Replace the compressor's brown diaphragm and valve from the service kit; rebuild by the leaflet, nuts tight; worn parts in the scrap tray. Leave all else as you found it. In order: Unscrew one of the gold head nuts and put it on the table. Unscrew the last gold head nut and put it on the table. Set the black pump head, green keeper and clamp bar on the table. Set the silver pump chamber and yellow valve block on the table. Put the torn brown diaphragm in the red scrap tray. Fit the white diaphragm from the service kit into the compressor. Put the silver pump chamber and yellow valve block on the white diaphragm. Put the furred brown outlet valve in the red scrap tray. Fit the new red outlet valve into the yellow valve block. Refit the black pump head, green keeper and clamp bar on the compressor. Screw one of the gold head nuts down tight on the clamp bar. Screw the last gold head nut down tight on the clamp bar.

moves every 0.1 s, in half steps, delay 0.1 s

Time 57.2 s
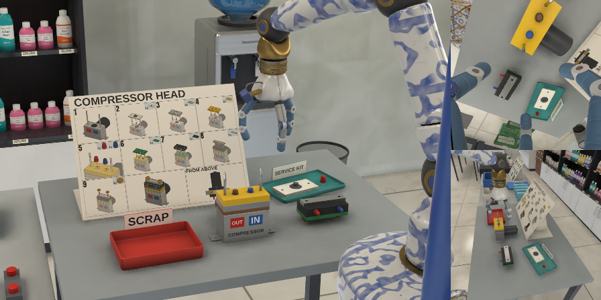C521 R523642642500600500470500596096t500442647i547528647m452528647e577553586

R429508466i502501500m498501500
R456522479t500501500
R480550490e487512517
R492576498
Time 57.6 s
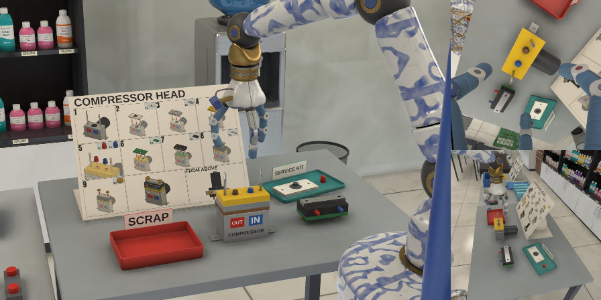C521 R510645636500600500470500596097t500443647i548528647m451528647e570556587

R499592502
R500596500
R500596500
R500582500
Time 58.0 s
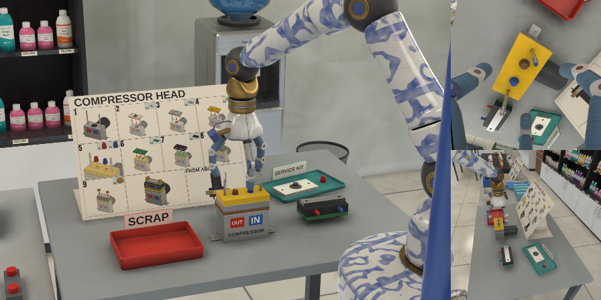C521 R509665636501600500471500596097t500443647i549528647m451528647e566560592

R500558500
R500532500
R502512501
hold
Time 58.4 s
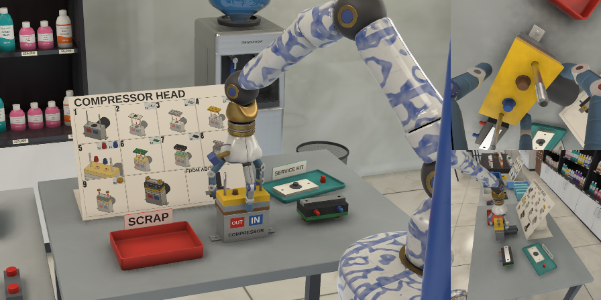C521 R509675636500600500471500596097t500443647i549528647m451528647e562564596

R500500500
R500500500
Rt500504500i497498500m503498500
Rt500510500i492495500m508495500
Rt500511500i490494500m510494500
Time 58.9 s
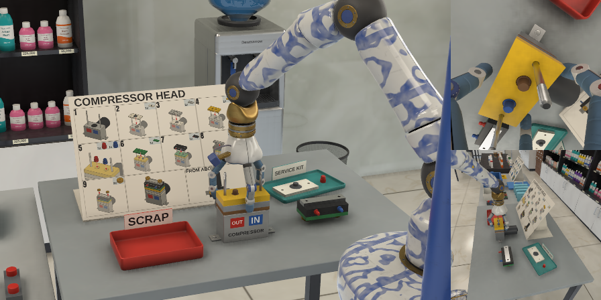C521 R510676636500600500471500596091t500447647i546527647m453527647e562564596

Rt500509499i490494497m510494497
Rt500507496i490494492m510494492
Rt500500499i494497496m506497496
Rt500505500i497498502m503498502
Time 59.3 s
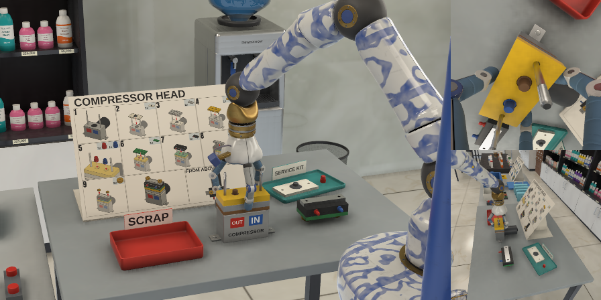C521 R509676636500600500471500596071t500452645i535521642m465521642e562565596

Rt500511500i495495503m505495503
Rt500514499i492493502m508493502
Rt500512498i492492499
R500494500t500515498i491491498m509491498
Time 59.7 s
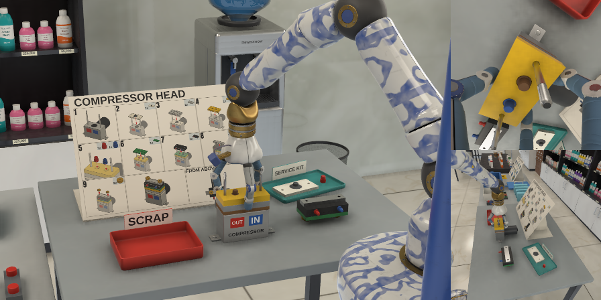C521 R509675636500600500471500596067t500454646i533521646m467521646e562564596

R500480500i493491498m507491498
R500458500t500514498m506490498
R500428500
R500408500i490492497m510493497
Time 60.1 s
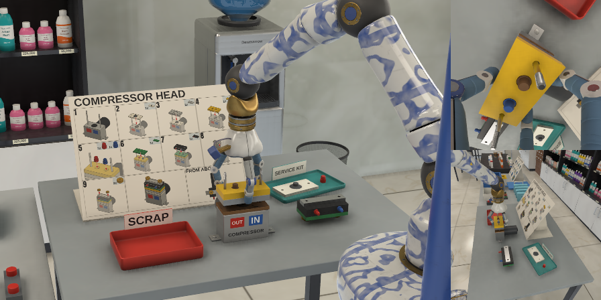C521 R509670636500600500471500596066t500454647i532521646m468520646e563563594

R500406500
R502422499
R501450498i494492498m505492498
R507474498
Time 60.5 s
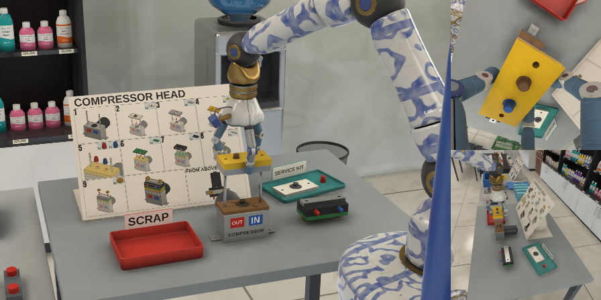C521 R510653636500600501470499596062t500454647i529521645m472521645e568558589

R523490494
R548496487i495491498m504491499
R577498479
R602498474
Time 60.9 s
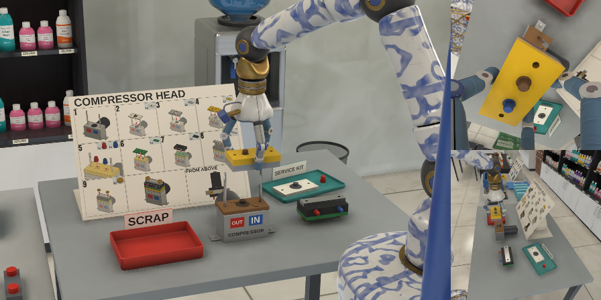C521 R516651634500600501470499595062t500454647i529521645m471521645e572555587

R614498469i496490498m504490498
R616502468
R616510468
R606528473
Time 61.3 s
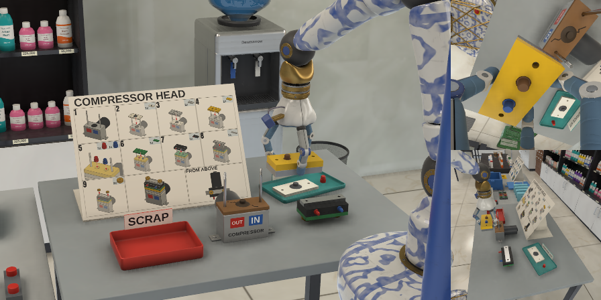C521 R540652628499600501470499596062t500454647i529520645m471520646e585548576

R582556479
R552582486m503490498
R525596493
R507600498498500499500i497490498
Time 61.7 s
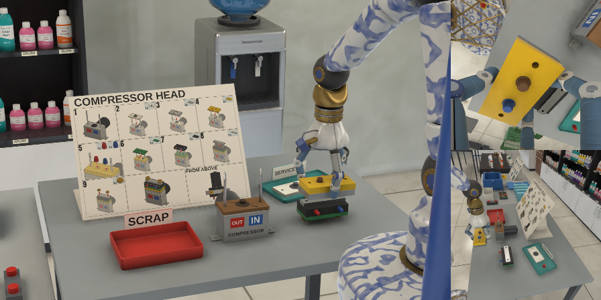C521 R555665624499600501471499596062t500453647i529520645m471520646e590546573

R500600500
R500598500
R499588502
R498570499i498490498m502490498
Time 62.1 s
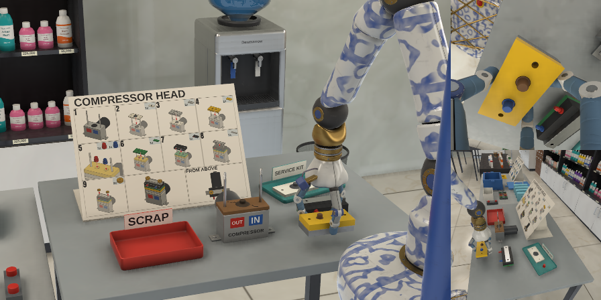C521 R555686623500600500471500596062t500453647i529520645m471520646e581552588

R498546499
R500524500
R500508500
hold
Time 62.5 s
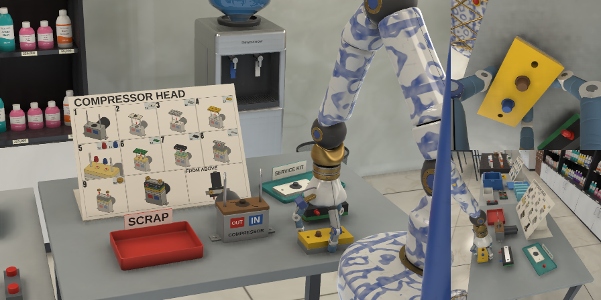C521 R555695624500600500471500596062t500453647i530519645m471519645e576558596

Rm500491499
hold
R500498500
Ri499490499
hold
hold
R500498500
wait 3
R500500500t500512498i497495499m502495499
Rt500505500i500497500m500497500
Rt500499500i500500501m500500501
Rt500499500i502500501m499500501
Rt500498500i502501501m498501501
Rt500498500i503501501m497501501
Rt500497500i504501500m496501500
hold
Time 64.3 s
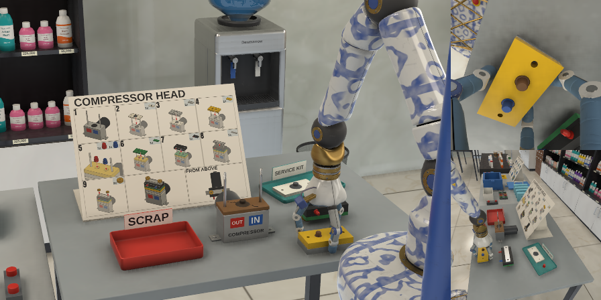C521 R555695624500600500471500596068t500449647i532521647m469521647e576558596

Rt500500499i502500500
Rt500502500
Ri505502500m495502500
R500494500
R500484500i505502500m495502500
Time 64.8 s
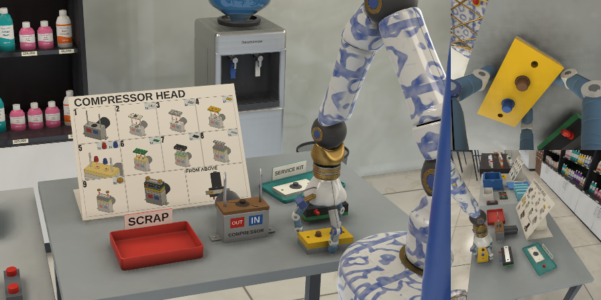C521 R555695624500600500471500596073t500450647i536522647m465522646e576558596

R500468500i504502500m496502500
R501454498i503501500
R501456498
R500468500m498500500
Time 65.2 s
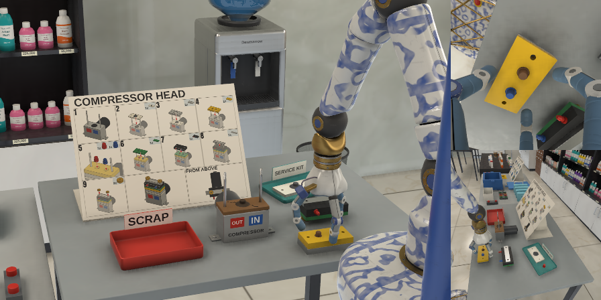C521 R555687623500600500471500596080t500450647i540524647m460524646e579555591

R499484502i502501500m498500500
Rm497501500
Ri502501500
hold
R502498501t500502500i498498500m502498500
R502486501t500508498i493495497m507495497
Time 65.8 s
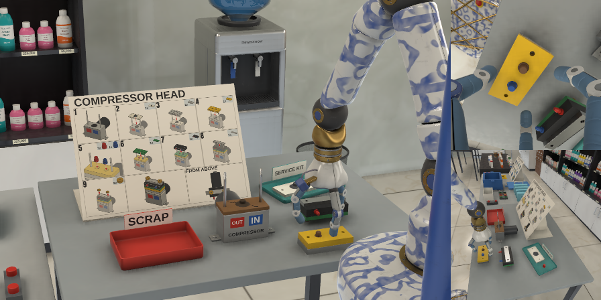C521 R555684623500600500471500596083t500450647i542525647m457525646e581553588

R500470500t500512493i490494492m510494493
R500442500t500512491i490494490m510494490
R500416500t500511488i489494489m511494489
R496400501t500511492i490494493m510494493
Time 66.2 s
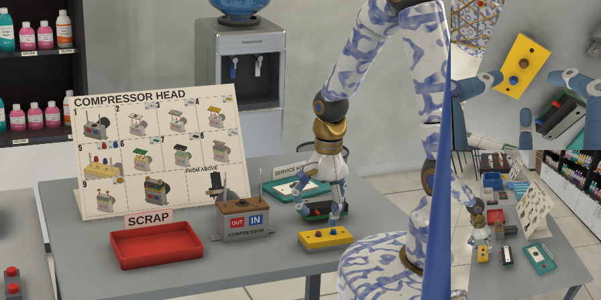C521 R555676623500600500471500596057t500463639i531518638m468518638e586548580

R486398504t500508495i491494496m510495496
R460408509t500505498i492495498m508495498
R429422514t500503499i495497499
R402450521t500503500i496498500m504498500
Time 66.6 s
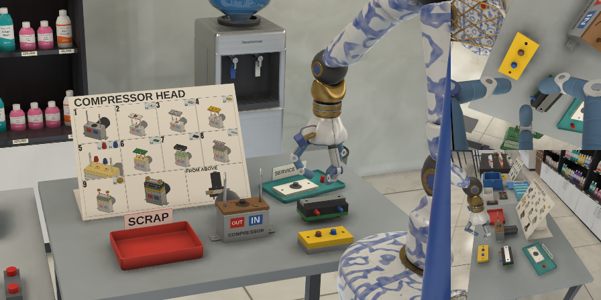C521 R549656625499600500471499596034t500473633i521512633m479512633e590546572

R386476524t500505500i498499500m502499500
R380492525t500503500m501500500
R380498523t500504499i496498498m503498498
R396502521t500502500i499500500m501500500
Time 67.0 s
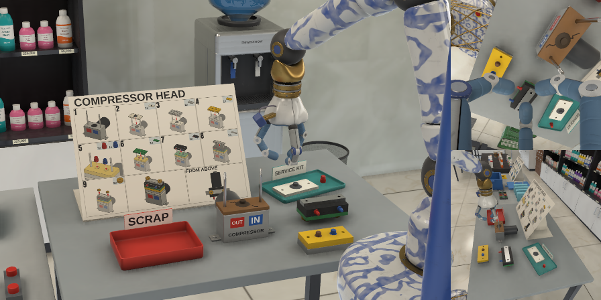C521 R529651629500600500471501596028t500476633i518510633m482511633e581549580

R413502518t500502499i497498498m503498498
R445500511t500501500i502501501m499501501
R474502505
R491516502m498501501
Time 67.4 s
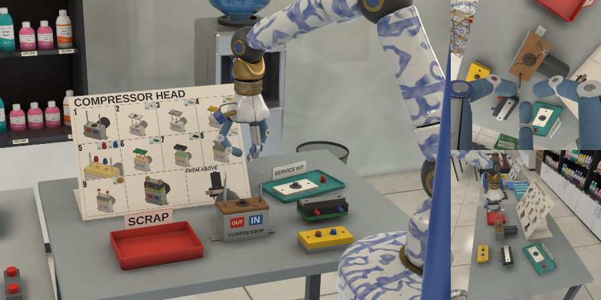C521 R511651632500600499470501596024t500479632i517510632m483510632e570556587

R498534501
R499562502
R500586500
R500594500
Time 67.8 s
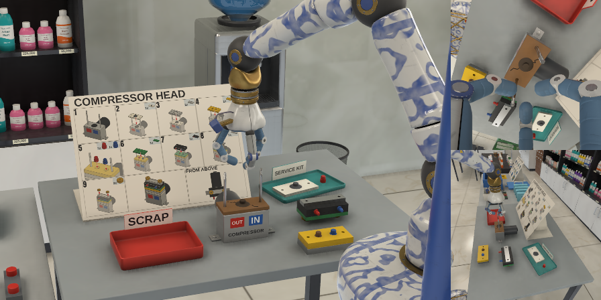C521 R510658633500600499470500596026t500479632i518510633m482511632e568558589

R500590500
R500568500
R500542500
R501518498
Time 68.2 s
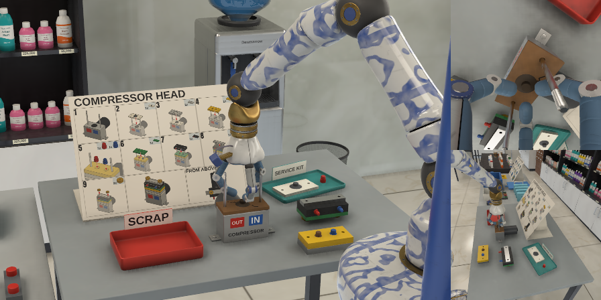C521 R510676633500600499471501596026t500479632i518510633m482511632e562564594

R500506500
hold
hold
Rt500502500i498499500m502499500
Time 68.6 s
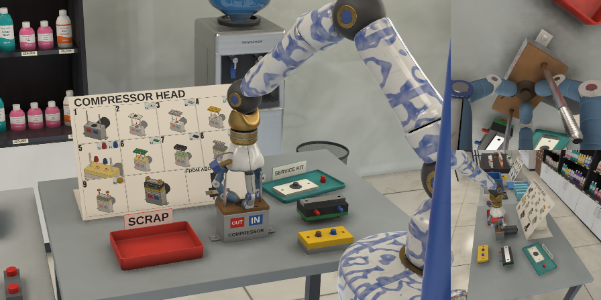C521 R510679633500600500471500596026t500479632i518510633m482511632e561564595

Rt500505500i496498500m504498500
Ri495497500
Rt500504500i495497500m504497500
Rt500504500i495497500m504497500
